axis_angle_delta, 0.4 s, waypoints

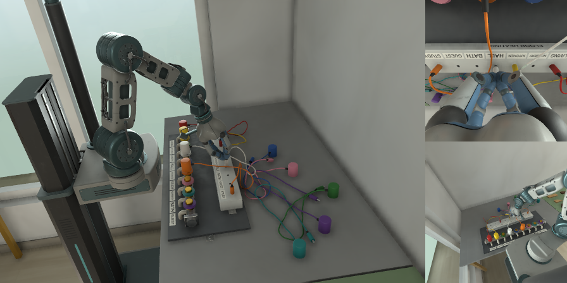R 411 -17 99, 31 -1 -95, 70 68 22, 1, tips 0 -9 160, 11 0 160, 0 12 159, -12 0 159. Base. Camera 291 -1046 782, 7 85 -52, 98 -14 -10

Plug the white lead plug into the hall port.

position: -0.2 -0.1 0.2; rotation: 0.05 1.00 0.01 11.7; gripper: 0.0; thumb: 0.0 0.9 -0.5; index: -1.4 0.0 -0.7; middle: 0.0 -1.1 -0.6; ring: 1.2 0.0 -0.6
base: 0.0 0.0 0.0
